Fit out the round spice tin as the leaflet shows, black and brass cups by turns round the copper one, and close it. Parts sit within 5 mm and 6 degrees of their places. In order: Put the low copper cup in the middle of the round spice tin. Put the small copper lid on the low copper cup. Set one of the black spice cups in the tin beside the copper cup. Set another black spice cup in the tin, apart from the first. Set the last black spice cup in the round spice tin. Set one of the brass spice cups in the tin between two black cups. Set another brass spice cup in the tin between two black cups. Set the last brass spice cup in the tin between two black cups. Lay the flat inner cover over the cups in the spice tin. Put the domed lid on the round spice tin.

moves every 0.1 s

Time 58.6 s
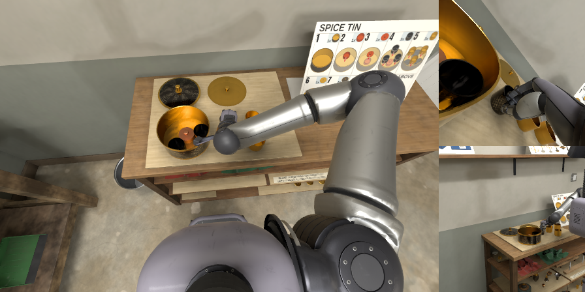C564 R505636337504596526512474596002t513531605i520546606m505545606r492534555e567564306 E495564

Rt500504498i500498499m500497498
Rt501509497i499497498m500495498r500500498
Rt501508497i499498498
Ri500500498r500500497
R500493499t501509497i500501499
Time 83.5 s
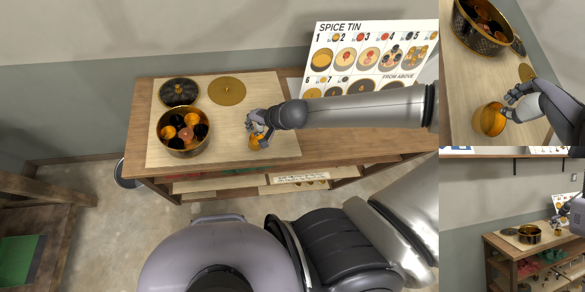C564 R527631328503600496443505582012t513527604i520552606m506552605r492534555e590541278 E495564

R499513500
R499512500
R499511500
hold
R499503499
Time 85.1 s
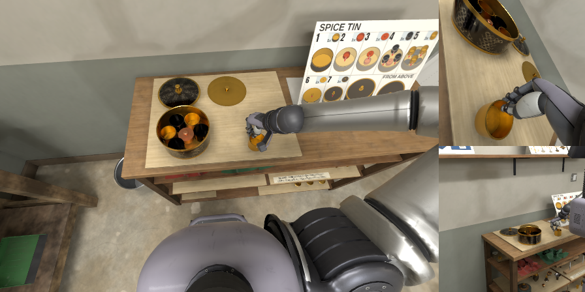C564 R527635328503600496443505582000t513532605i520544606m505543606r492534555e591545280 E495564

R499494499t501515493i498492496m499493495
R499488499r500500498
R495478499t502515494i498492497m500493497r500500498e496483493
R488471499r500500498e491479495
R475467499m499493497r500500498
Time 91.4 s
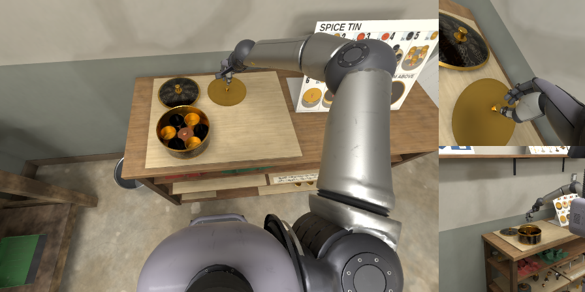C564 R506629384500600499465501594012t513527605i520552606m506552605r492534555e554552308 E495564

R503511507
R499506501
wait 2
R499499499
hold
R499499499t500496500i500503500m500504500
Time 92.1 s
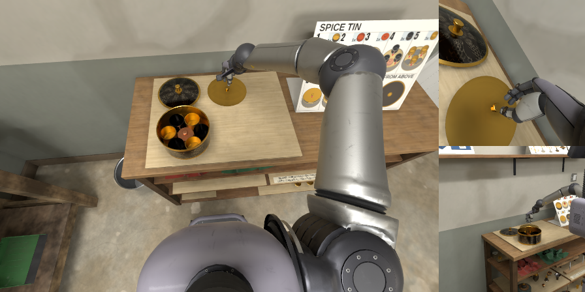C564 R507632386500600500466500594012t513527605i520552606m506552605r492534555e553555309 E495564

R499504499t500492500i500508500m500508500
R499509499i500507500
R499514499
R499514499
R499514498
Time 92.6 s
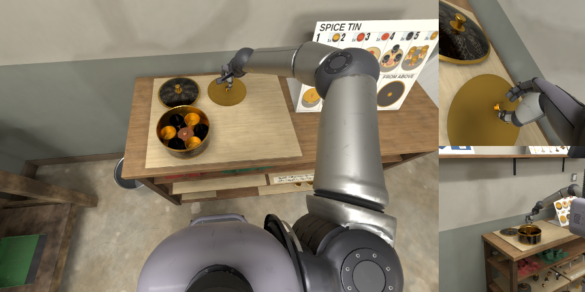C564 R507636386500600500466500594027t512520605i520559606m506560605r492534555e552557310 E495564

R499514498
R499513499
R499512499
R499508499
hold
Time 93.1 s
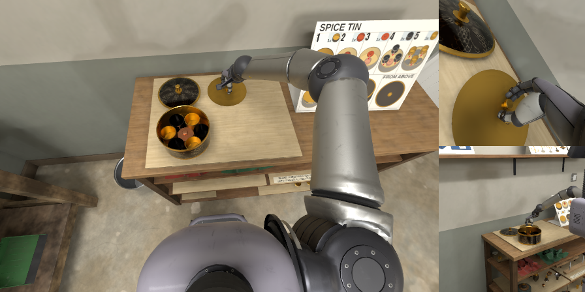C564 R507641386500600500466500594028t512519605i520559606m506560605r492534555e551560311 E495564

hold
hold
R500502499t500505500i500495500m500496500
R500503499m500495500
Rt500506500i500494500m500495500
Rt500506500i500494500m500495500
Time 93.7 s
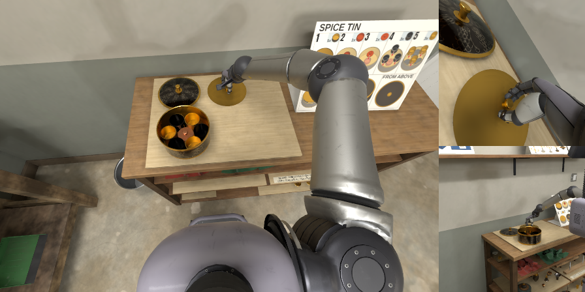C564 R507642387500600500466500594021t512521605i520555606m506555605r492534555e551560311 E495564

Rt500506500i500494500m500495500
R499504501t500507499i500494500m500495500
Rt500509499i500499500m500495500
Rt500509499m499500500
hold
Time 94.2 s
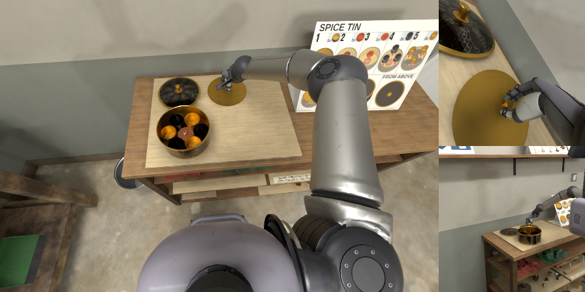C564 R507641387500600500466500594011t512526605i520550606m506549606r492534555e551560311 E495564

R500503500t501504499i499496499m500497499
R500498500t501507497i499493498m500494498r500500498
R499490500t501509497i499492498m500494498
R498477498t501509497r500500497
R496463494500500500500
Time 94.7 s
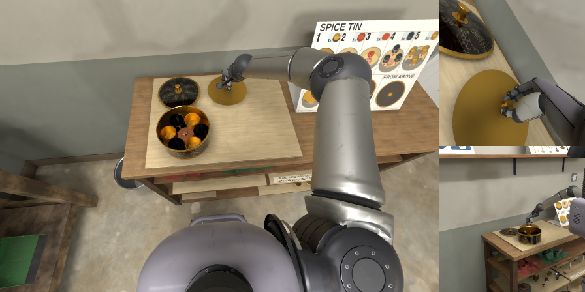C564 R507639386500600500466500594008t512527604i520548606m505548605r492534553e551558310 E495564

R490455484i499495498r500500498
R482453473500499500500
R473461461r500500498e497455485
R468471452
R465480447500498500500r500500498
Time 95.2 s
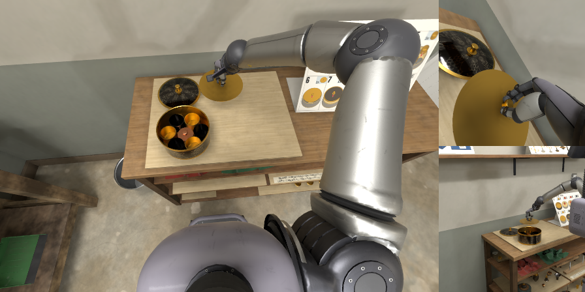C564 R499622375500600500465500594008t512528604i520548605m505548605r492534550e552542305 E495564

R464485445
R464488445r500501498
R463489444499499500500
R463489444499499500500
R463489445499498500500
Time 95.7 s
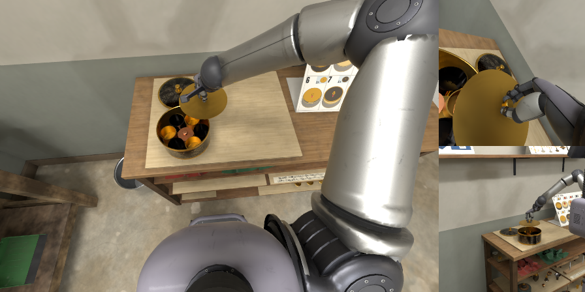C564 R483617351500600500463500593008t512528604i520548605m505548605r492535548e545529299 E495564

R464492446r500501499
R466496449
R473504459500499499500
R481510471
R489512484500499500500
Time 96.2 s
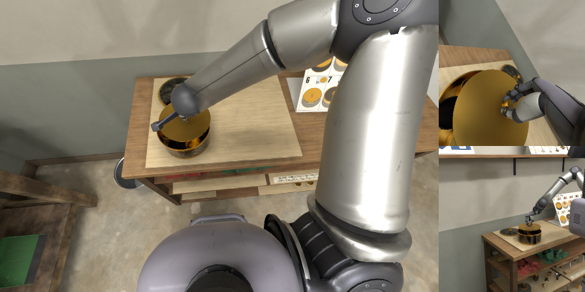C564 R470617332501600500462500592008t512528604i520548605m505548605r492536547e536525296 E495564

R495511493
hold
hold
R500500499
hold
hold
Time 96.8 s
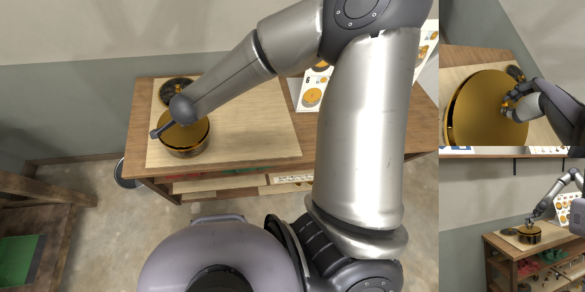C564 R469620330500600500461500592008t512528604i520548605m505548605r492536547e534526297 E495564

hold
R500503499
R499507498501500499500
R499511498
R499512499
R500515499
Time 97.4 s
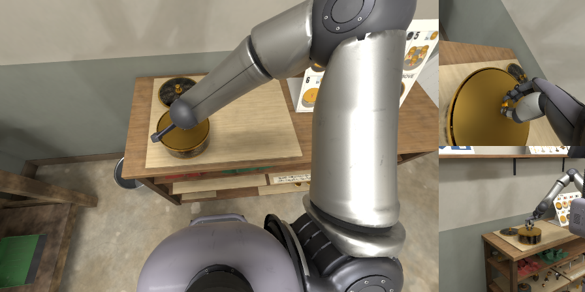C564 R469623330501600501461500592008t512528604i520548605m505548605r492536547e532528299 E495564

R500517499
R500517499
R499513499
hold
R500502499
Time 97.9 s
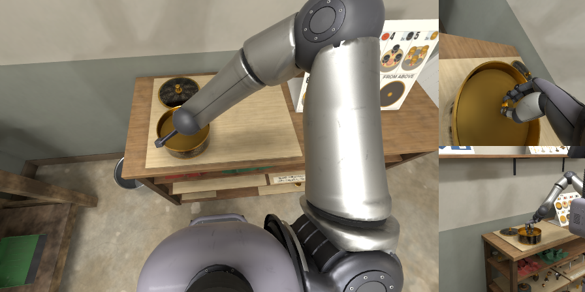C564 R469629329501600501461500592008t512528604i520547605m505548605r492536547e531533301 E495564

R500501499
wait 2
R500500499t501504499i499498499m500498499
R500499499t500501500i500500501m500499500
R500498500t500498500i500502500m500502500
R500497500t500497500i500503500m500503500
R499494500t500496500i500504500m500504500
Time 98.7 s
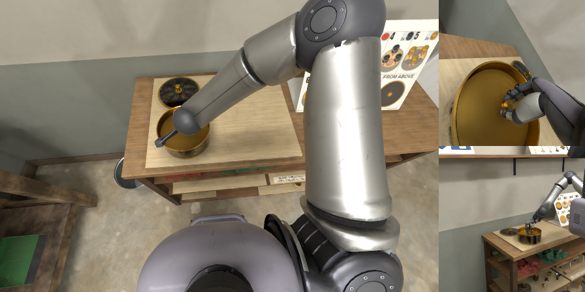C564 R469629330501600501461500592013t512525604i520550606m505551605r492536547e531532301 E495564

R499491499t500492500i500510500m500509500r500499502
R499485499t501484500i500517500m500516500r500499504e506492496
R499481501t501488500r500498505
R497476513t500494500r500499505
R494476527t500499500r500499504
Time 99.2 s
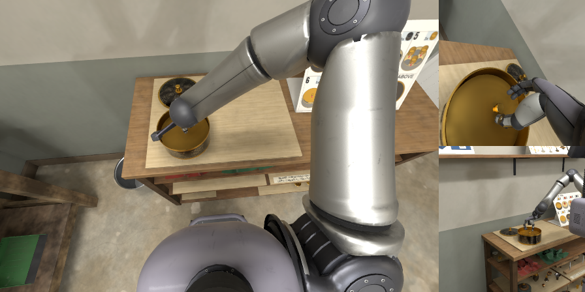C564 R468622332501600501461500592044t513511605i520568606m505567606r492534553e533529299 E495564

R490483543r500500503
R487493554
R486501560
R486505562
R486506562
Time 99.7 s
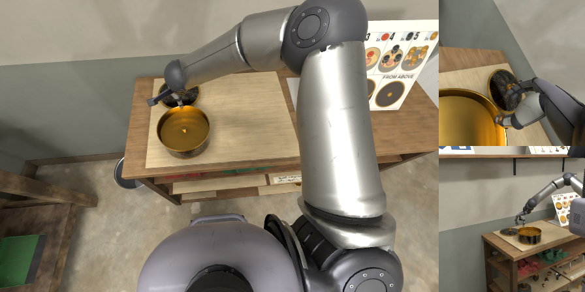C564 R464620353501600500461500592044t513511605i520568606m505568606r492534555e529535303 E495564

R486506561
R486508559500500501500
R487510555
R491514544
R494516530
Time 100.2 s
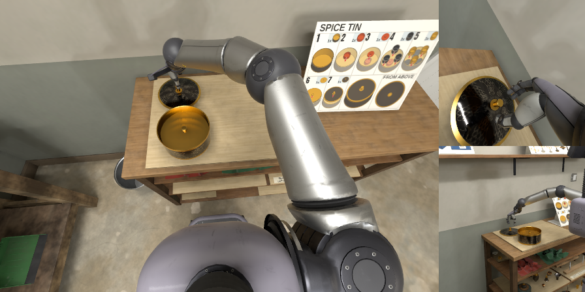C564 R458624379500600499461501592044t513511605i520568606m505568606r492534555e521557309 E495564

R496515515
R498511506
R499506501
hold
hold
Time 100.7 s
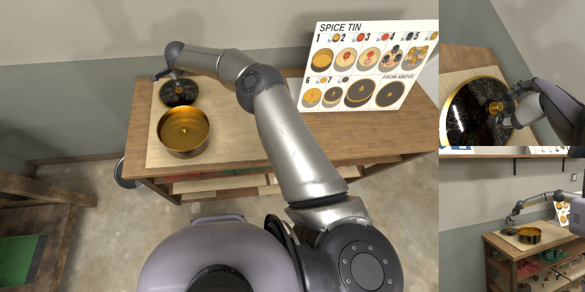C564 R457628382500600500461500592044t513511605i520568606m505568606r492534555e517564309 E495564

hold
R500504498t500504500i499496500m500495500
R500509498t500505500i499495500m500494500
R500512498t500505500i500494500m500494500
R500511499t500505500i500495500m500496500
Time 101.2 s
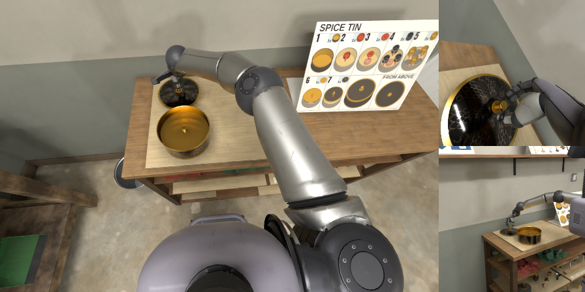C564 R457631382500600500461500592033t513516605i520562606m505562606r492534555e517565309 E495564

R500510499t500503499i500498499m500498499
R500510499t500507499i500496499m500496499r500500498
R500510499t500501500i500498500m500498500r499500500
R500509499t500504500i500497500m500497500r500500499
R500507499t500498500i500501500m500501500r500500501
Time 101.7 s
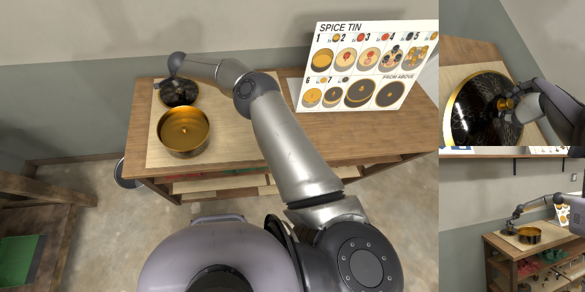C564 R458636382500600500461500592024t513521604i520558605m505557605r491534554e516568309 E495564

Ri500501500m500502500
hold
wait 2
Rt500504500i500496500m500495500
R500498500
Rt500504500i500495500m500495500
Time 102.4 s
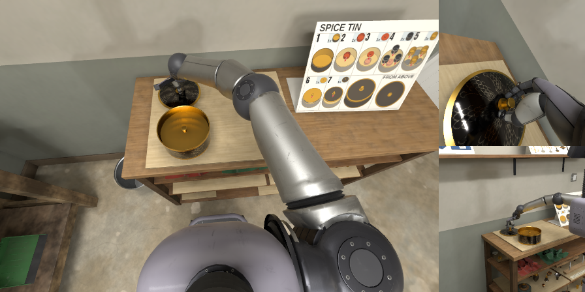C564 R458637382500600500461500592022t513522604i520557605m505556605r492534555e516569309 E495564

Rt500503500i500495500m500495500
R499499499t500503500i500495500m500495500
Rt500503500i500495500m500495500
Rt500503500i500495500m500495500
Rt500503500i500495500m500495500
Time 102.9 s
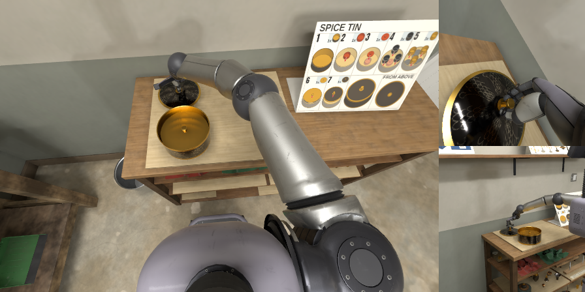C564 R457637382500600500461500592011t513526604i520549605m505549605r492534555e516569309 E495564

Rt500504500i500495500m500495500
Rt499500500i500499500m500499500
Rt500504499i499497499m500498499
R500498498t501508497i499496497m500496497r500500497
R500493498i499495498
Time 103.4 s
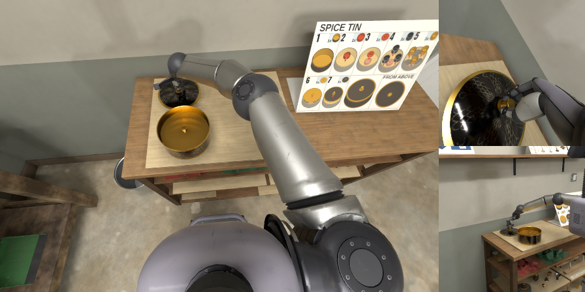C564 R457637382500600500461500592006t513528604i520547605m506546605r492534554e516569309 E495564

R500485499t501509498i499495498m499495498
R500472499501500500500t501508498r500500498
R501462497r500500498
R502451489r500500498
R505446479
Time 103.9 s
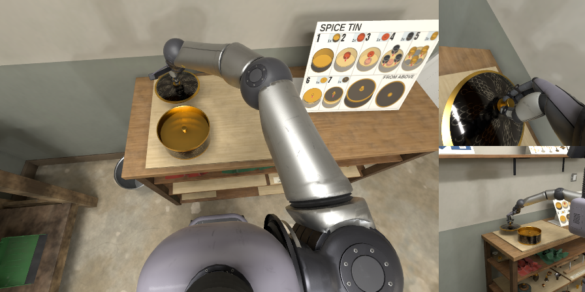C564 R458623380500600501461500592006t513528604i520547605m505545605r492534550e519561309 E495564

R508451464r500500498
R511462450e528441486
R514476440e526443480
R515485435t500508498r500501498e522448477
R516490433e519455475
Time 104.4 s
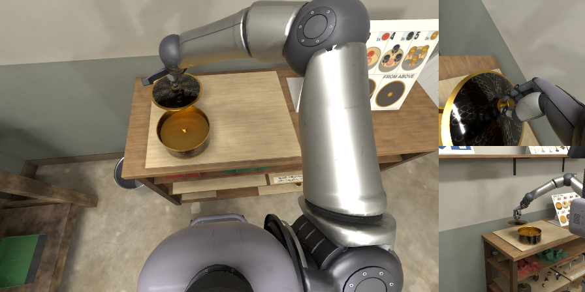C564 R463610358500600501461499592006t513528604i520547605m505545605r492535548e530536303 E495564

R515492433e516460475
R515495434e514466475
R514499438i499494498m500497498r500501500e511473478
R511506450e506483485
R508512464e501492493
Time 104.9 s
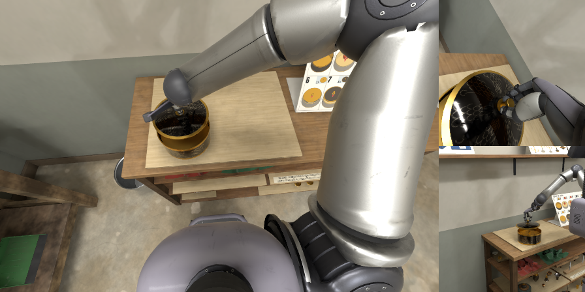C564 R468610333500600501461499592005t513528604i521547605m505545605r492536547e536522294 E495564

R504514480e497500500
R501512491e496503502
hold
hold
R500500499
hold
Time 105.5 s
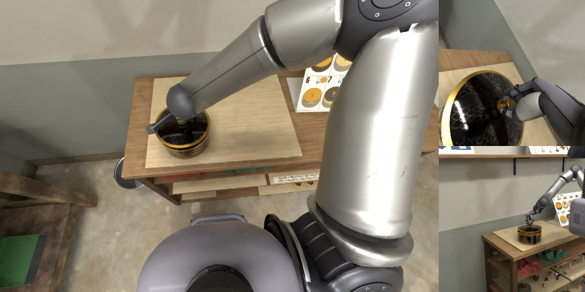C564 R469614330500600501461500592005t513528604i521547605m505545605r492536547e535522293 E495564

hold
hold
R499503500502500500500
R499507499504500500500
R499509499504500500500
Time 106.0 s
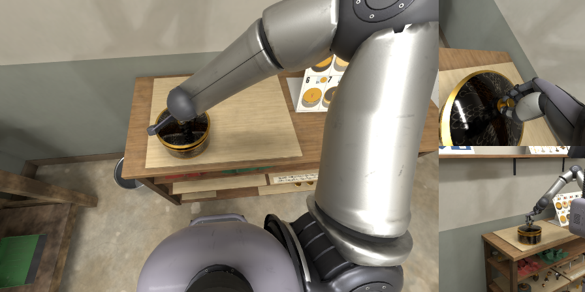C564 R469615330500600502461498592005t513528604i521547605m505545605r492536547e534523294 E495564

R499508499
R499506500
R500506499
hold
hold
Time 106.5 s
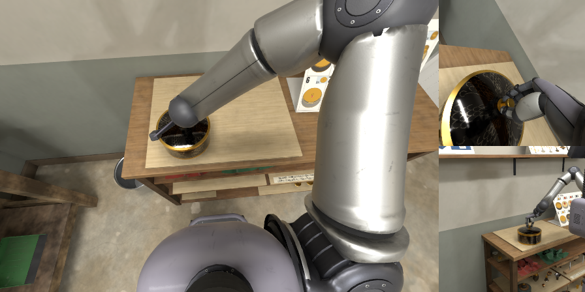C564 R469618330500600504461496592005t513528604i521546605m505545605r492536547e533524296 E495564

hold
Rt500506498i498496499m500498500
R500498499t500502500i499499500m500499500
R500497499t500499500i500501500m500501500
R500496500t500498500i501502499m500502499
R499494500t500497499i501503499m500503499
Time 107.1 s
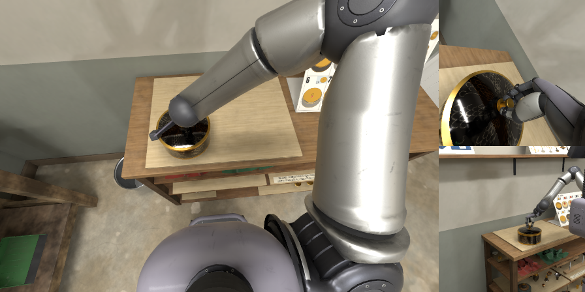C564 R469618330500600504461496592009t513526604i521549605m505547605r492536547e533524295 E495564

R499491500t500496500i500504500m500504500
R499484499t500488500i500513501m500514501r500499504
R501477499t500478499i500519500m500523499
R511468498t500474499i499524500m500528499r500499505
R523463496t500475498i499526499m500527499r500499504
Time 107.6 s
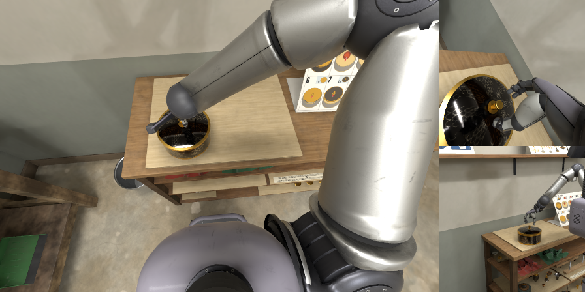C564 R471609330500600505461496592061t513501604i521574606m505575605r492534552e536520291 E495564

R540467495t500485499m500519500r500499504
R553477493t500492499i499509499
R558487493i499504499
R555492492t500499500
R543494494
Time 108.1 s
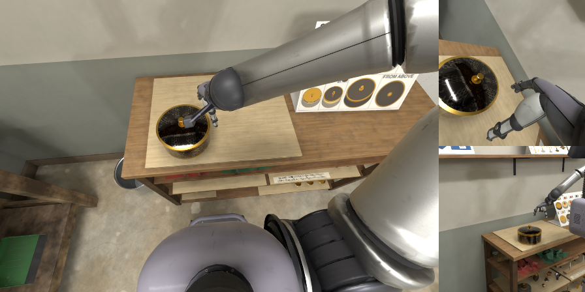C564 R493600327499600505461495592081t512489603i520588605m505590605r492534555e557515280 E495564

R531496495
R516498497
R506499499
hold
hold
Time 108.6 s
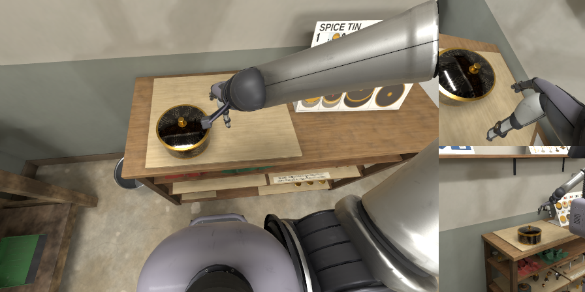C564 R499600326500600504461496592081t512489603i520588605m505590605r492534555e565515276 E495564

hold
hold
hold
hold
hold
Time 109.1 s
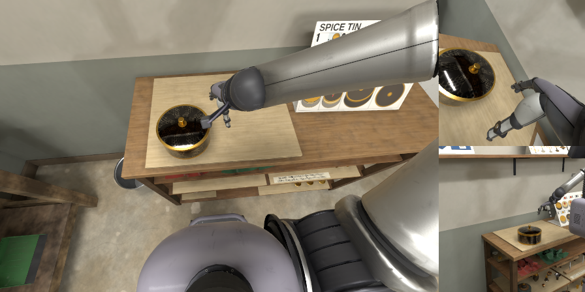C564 R499599326500600504461496592081t512489603i520588605m505590605r492534555e565515276 E495564

hold
hold
hold
hold
hold
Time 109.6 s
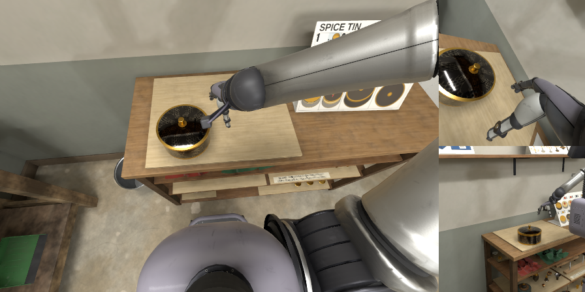C564 R499599326500600504461496592081t512489603i520588605m505590605r492534555e565515276 E495564

done
